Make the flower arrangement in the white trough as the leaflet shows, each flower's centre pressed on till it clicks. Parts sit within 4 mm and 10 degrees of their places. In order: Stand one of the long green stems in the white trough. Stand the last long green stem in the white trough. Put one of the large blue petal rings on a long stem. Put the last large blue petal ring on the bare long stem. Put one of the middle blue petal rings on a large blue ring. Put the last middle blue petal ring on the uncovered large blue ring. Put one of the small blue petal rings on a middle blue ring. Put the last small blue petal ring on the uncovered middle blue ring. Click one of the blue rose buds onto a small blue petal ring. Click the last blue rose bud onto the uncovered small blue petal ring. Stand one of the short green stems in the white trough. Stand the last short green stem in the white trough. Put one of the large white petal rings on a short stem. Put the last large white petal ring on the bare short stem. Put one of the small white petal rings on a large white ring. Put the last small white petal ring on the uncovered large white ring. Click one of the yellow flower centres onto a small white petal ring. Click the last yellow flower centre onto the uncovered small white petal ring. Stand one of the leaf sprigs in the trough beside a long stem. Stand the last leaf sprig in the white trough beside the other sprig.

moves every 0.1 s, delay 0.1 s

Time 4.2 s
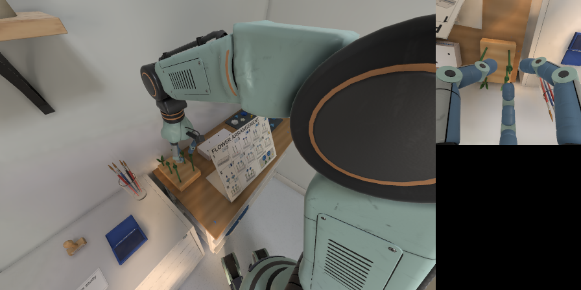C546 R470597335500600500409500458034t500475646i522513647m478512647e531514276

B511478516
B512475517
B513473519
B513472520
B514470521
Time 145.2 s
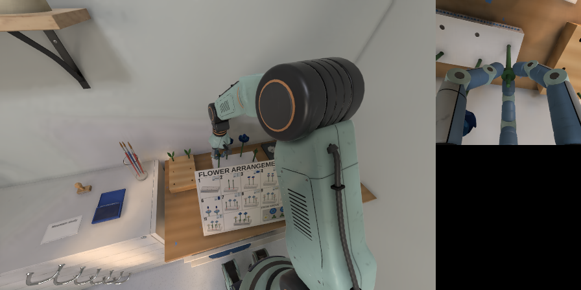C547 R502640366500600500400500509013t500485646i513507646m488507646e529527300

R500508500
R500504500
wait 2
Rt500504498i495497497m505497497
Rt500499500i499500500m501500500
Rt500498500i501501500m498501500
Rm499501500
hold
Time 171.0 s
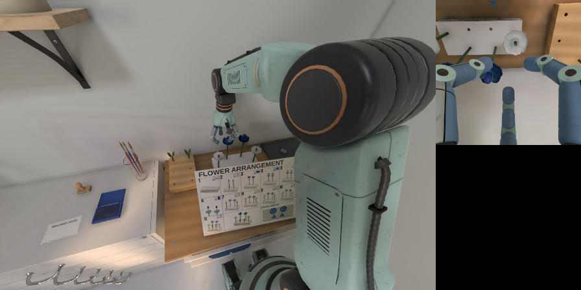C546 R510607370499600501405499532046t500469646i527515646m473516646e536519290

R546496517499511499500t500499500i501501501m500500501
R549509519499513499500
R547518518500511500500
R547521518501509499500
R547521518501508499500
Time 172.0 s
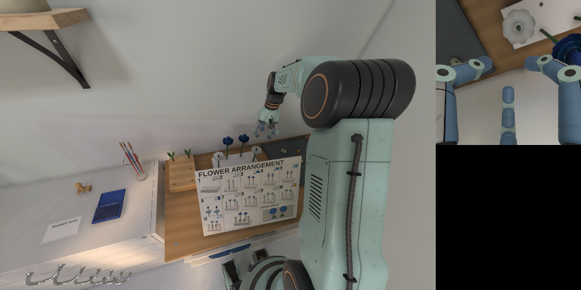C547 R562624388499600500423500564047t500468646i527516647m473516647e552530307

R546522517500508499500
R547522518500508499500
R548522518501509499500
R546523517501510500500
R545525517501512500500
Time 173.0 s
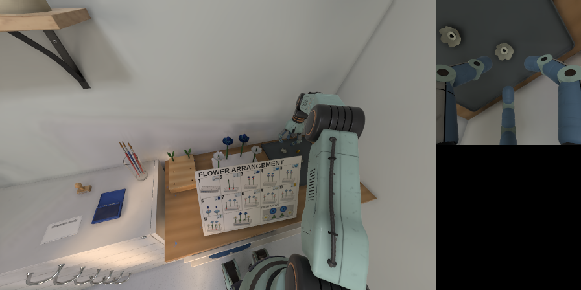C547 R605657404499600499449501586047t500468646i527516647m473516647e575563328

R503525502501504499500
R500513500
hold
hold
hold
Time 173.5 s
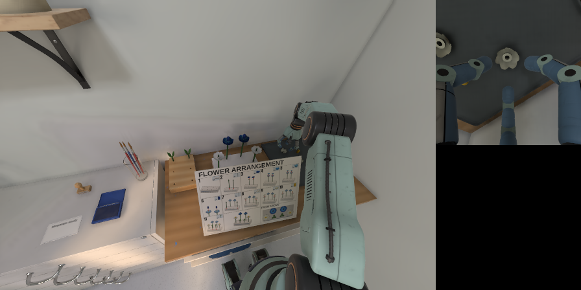C547 R606664404500600500452500588047t500468646i527516647m473516647e576567330

R500504500
R500509499
R500515499
R500518498
R500516499
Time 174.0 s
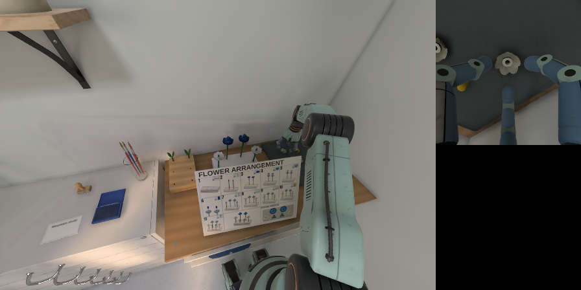C547 R606670404500600500452500588047t500468646i527516647m473516647e576569330

R500511500
R500505500
hold
hold
Rt500504500i496497500m505497500
hold
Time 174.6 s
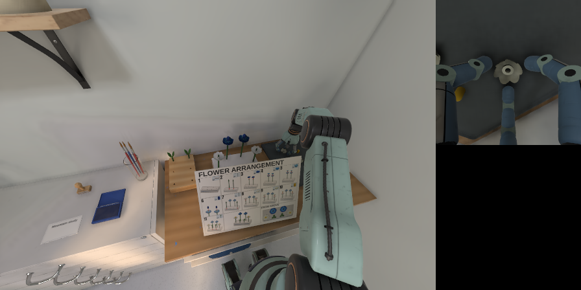C546 R606672404500600500452500588047t500468646i527516647m473516647e576571331

R500500499t500504500i496498500
Ri497498499m504498499
R500499500t500502500i497498499m504498499
R500492500i497498499
R500483500i497499499
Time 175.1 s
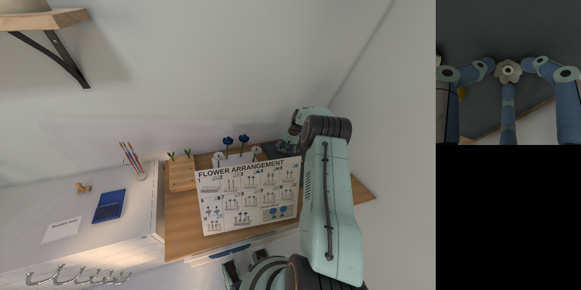C547 R606672403500600500452500588037t500473647i523513646m478512647e576570331

R497470499t500502499
R493460496
R486457492500498500500
R478460489500494500500
R469467486499490501500
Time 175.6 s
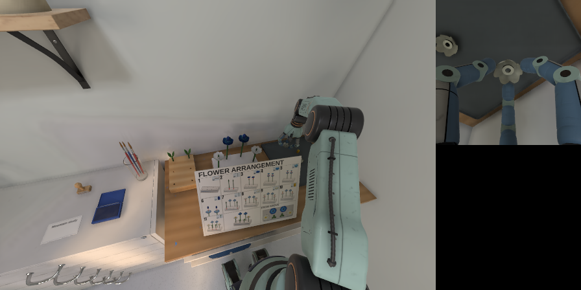C546 R601654401501600501450500587036t500473646i523513646m478512647e571554325

R463473483499486501500
R460477481500486500500
R458477479500486500500
R456476478499486500500
R457477479499486500500
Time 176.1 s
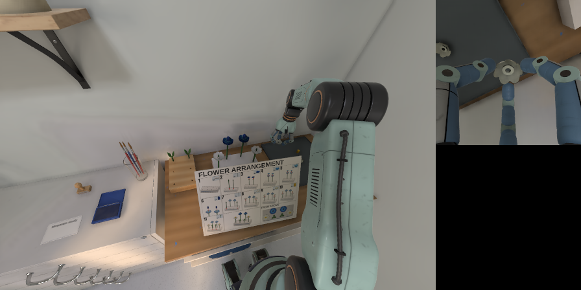C546 R580639391500600501430499571036t500473646i523513646m478512647e559536313

R456477480499486500500
R457477480499487501500
R459478481499488501500
R465481482499489500500
R473486487499491500500
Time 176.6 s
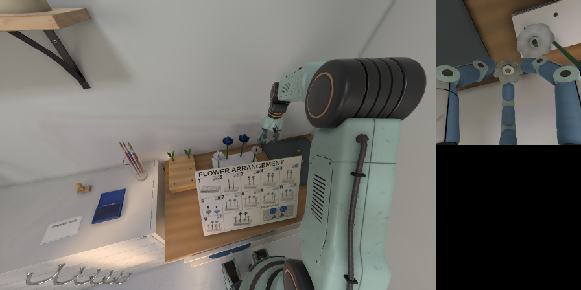C546 R557626381500600501415500552036t500473646i523513646m478512647e549524301

R483491492500495501500
R492496497500498501500
hold
hold
hold
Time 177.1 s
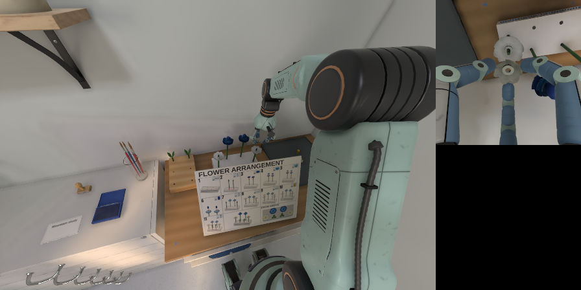C547 R551623378500600500411500546036t500473646i523513646m478512647e547523298

hold
R500507499
R500514499
R499518499
R499519498
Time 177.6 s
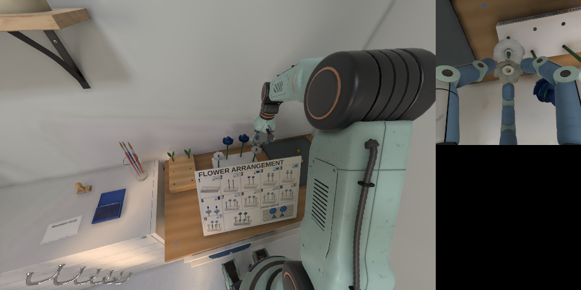C547 R551628377500600500411500546036t500473646i523513646m478512647e547524300

R500517499
R500513500
R500511500
R500510500
hold
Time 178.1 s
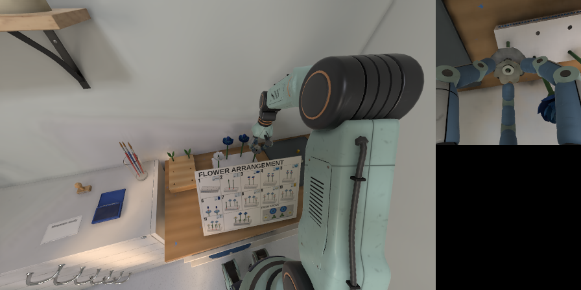C546 R551636377500600500411500546036t500473646i523513646m478512647e547526303

R500501500
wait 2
Rt500501500i499499500m501499499
Rt500501500i499500500m501500500
Rt500498500i502501500m498501500
Rt500497500
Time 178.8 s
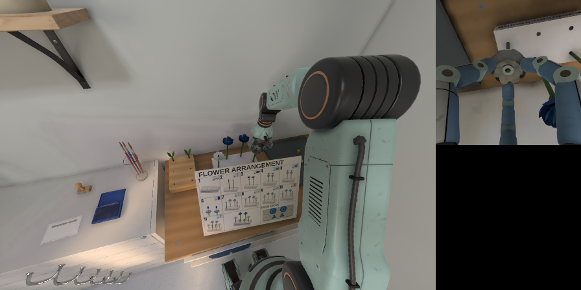C547 R551636377500600500411500546037t500473646i523513647m478513647e547526303

Rt500498500
Ri501501500m497502500
Ri501501500
hold
hold
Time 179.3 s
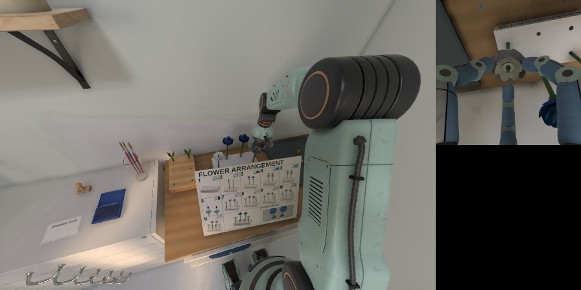C547 R551636377500600500411500546043t500470646i525514646m474515647e547526303

R500492500t500498500i502501500m499501500
R501483500m499501500
R505477501
R511478505500501500500
R522493510499505500500
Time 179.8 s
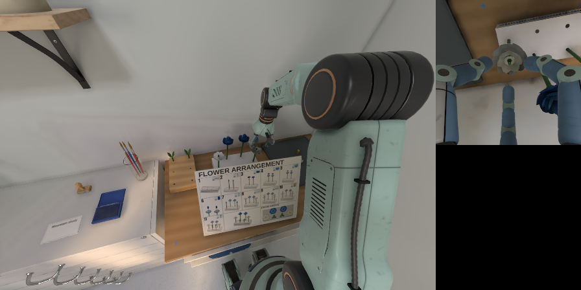C546 R552628377500600501411500546046t500469646i527515646m473516647e548524300

R532508515499509500500
R540518519500511500500
R544521520500511500500
R547523519500512499500
R546523517501512499500
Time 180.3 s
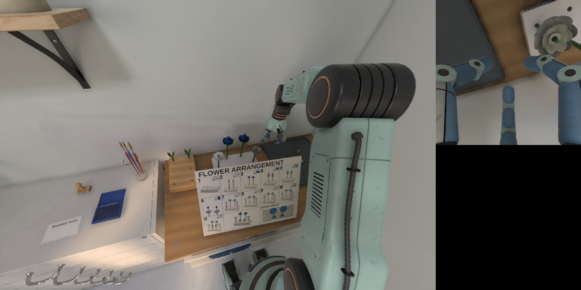C546 R572635386499600499421500562047t500468646i527516646m473516647e558534311

R546524513501512500500
R548525509501512500500
R548525504500512499500
R548526499500512499500
R546527495501511499500
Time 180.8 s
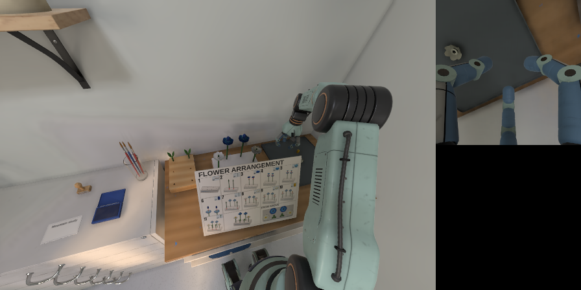C547 R598648391500600499437500578047t500468646i527516646m473516647e571546319

R546527491501511499500
R544526489500511500500
R539523489500510500500
R528517491500507499500
R518510494500504499500
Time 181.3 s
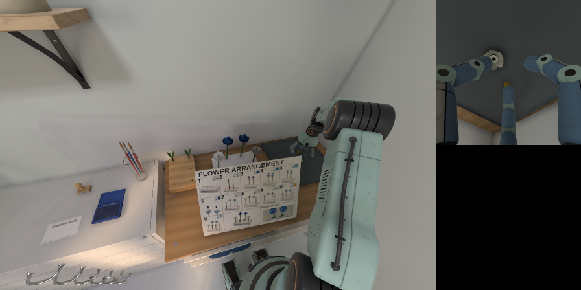C547 R621662386499600499454500589047t500468646i527516646m473516647e583555321

R508504497
R502502499
hold
R500500500
R500500500500501500500
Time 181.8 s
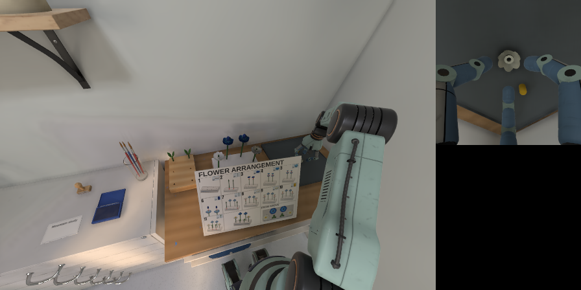C547 R624664385500600499456500590047t500468646i527516646m473516647e585556321

R500504500500503500500
R500508500500504500500
R499513500500506500500
R499515501501507500500
R500515501501505500500
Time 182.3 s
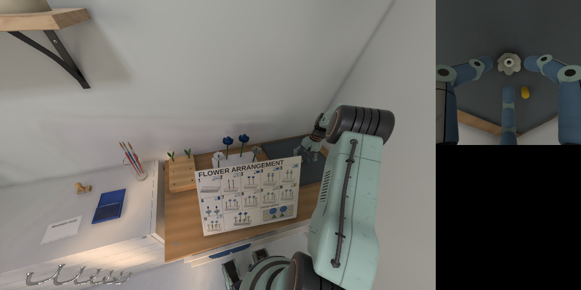C547 R624668385500600500463500593047t500468646i527516646m473516647e585559322

R500513500
R500507500
hold
hold
Rt500505500i496498500m505497500
hold
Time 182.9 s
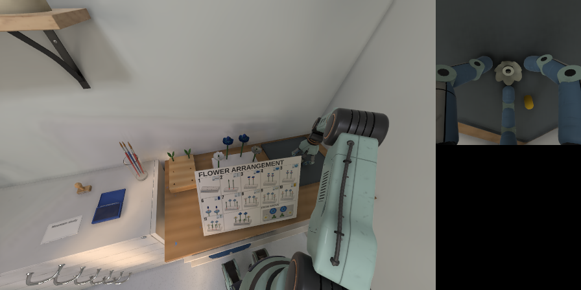C546 R624672385500600500466500594046t500469646i527516646m473516647e586561323

Rt500504500i496498500
Ri497498499m504498498
R500499500t500502499i497498499
R500492500m503498499
R500483500
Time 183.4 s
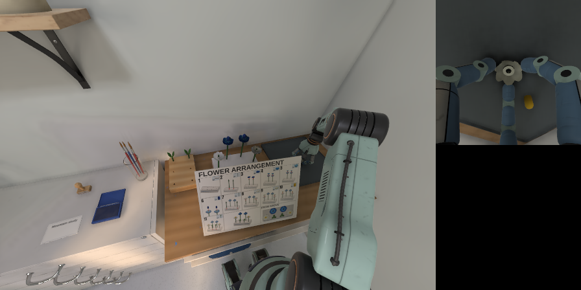C547 R624672385500600500466500594036t500473646i523513646m478513646e585560323

R497470499t500502500
R492461498
R483459496499498500500
R475464494499496500500
R470474492500491500500
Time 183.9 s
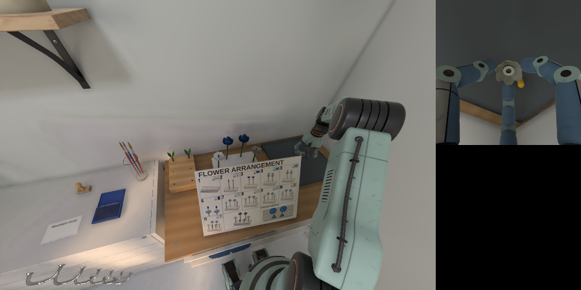C546 R619654384500600500464500593036t500474647i523513646m478513646e579546317

R465480491500486500500
R460483490499484500500
R454483489499485501500
R452483488500486501500
R452483488500486500500
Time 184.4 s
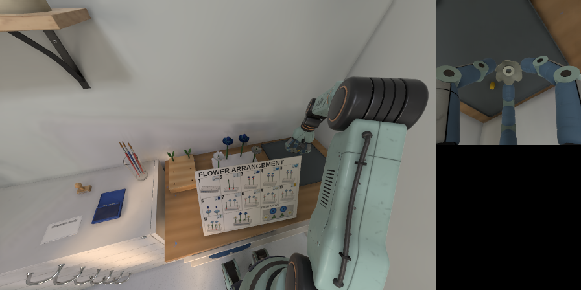C547 R597643378500600500442500581036t500474647i523513646m478513646e566533309

R451482488499486500500
R451482488499485501500
R452483488499485501500
R452483488499486500500
R451483487500486500500
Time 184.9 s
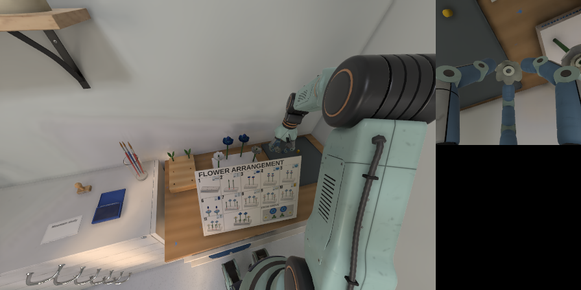C547 R571633372501600500422500562036t500474647i523513646m478513646e553523298

R452483487500486501500
R453483488499486501500
R452482488499486501500
R452483488499486501500
R452483488499486501500
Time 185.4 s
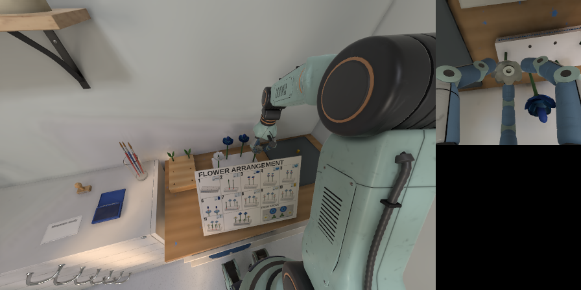C547 R544623365501600500408500539036t500474647i523513646m478513646e545517288

R451482488500485501500
R453483488500485501500
R456485490500485500500
R460488492499485500500
R463494496499485501500
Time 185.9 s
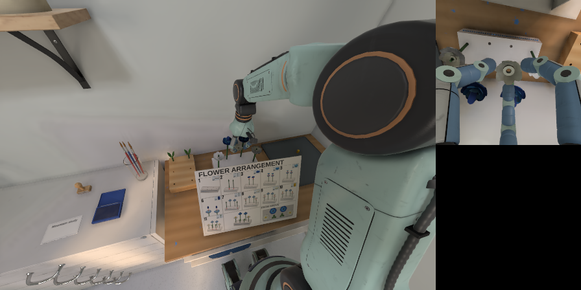C546 R519614359501600500401501512036t500474647i523513646m478513646e539515283

R466502501500485501500
R472514510500486501500
R477523517500488501500
R485523516500491501500
R493516511500494500500
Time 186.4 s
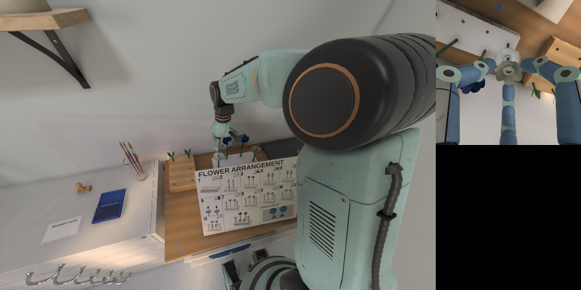C547 R503620363500600499401500486036t500474647i523513646m478513646e533520291

R499507505
R500502501
hold
hold
R500507502
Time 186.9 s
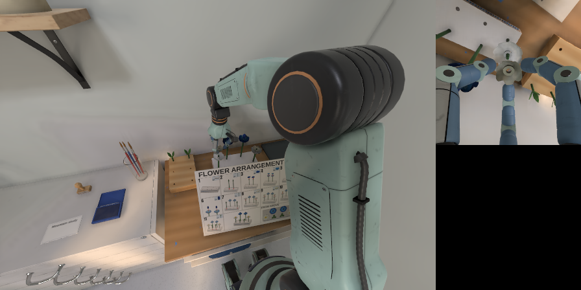C547 R502623365500600500401500483036t500474647i523513646m478513646e532522293

R499514503
R499518503
R499518502
R500515501
R500513501
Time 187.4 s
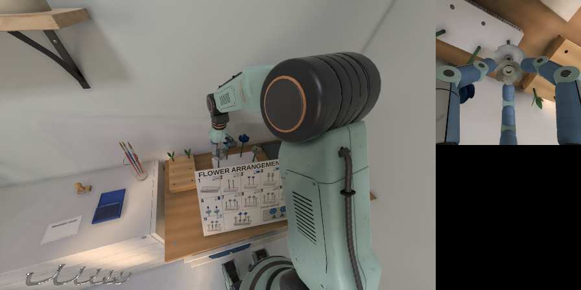C547 R502632367500600500401500483036t500474647i523513646m478513646e530525297

R500511501
R500510500
R500506500
hold
hold
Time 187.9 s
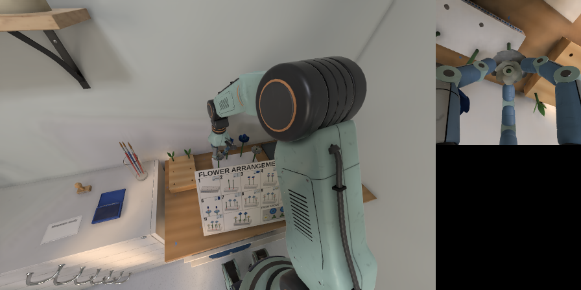C547 R502636367500600500401500483036t500474647i523513646m478513646e530526299

Ri498499500m501499500
Rt500501500i499500500
Rt500499500i501501500m499500500
Rt500497500i503501500m498501500
hold
Rt500498500i501500500m498502500
